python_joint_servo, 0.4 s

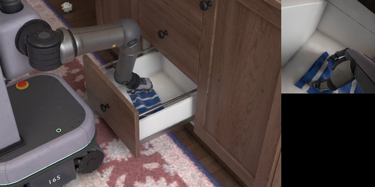R joints 85 3 23 84 -165 -40 173, 500 -21 116, 8 29 -95, 96 -27 0, 40, tips 13 4 104, 13 76 105, 5 37 62, -9 34 55. Torso joints 218. Camera -325 -1224 1402, 42 62 -66, 82 -58 -2
arm.servo_j([1.492, 0.059, 0.395, 1.470, -2.874, -0.701, 3.015])
arm.gripper.move(0.040)
arm.move_thumb(0.013, 0.004, 0.104)
arm.move_index(0.013, 0.076, 0.105)
arm.move_middle(0.005, 0.037, 0.062)
arm.move_ring(-0.009, 0.034, 0.055)
torso.move(0.218)

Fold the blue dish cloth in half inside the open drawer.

arm.servo_j([1.485, 0.059, 0.394, 1.457, -2.878, -0.701, 3.013])
arm.gripper.move(0.036)
arm.move_thumb(0.012, 0.010, 0.105)
arm.move_index(0.013, 0.069, 0.106)
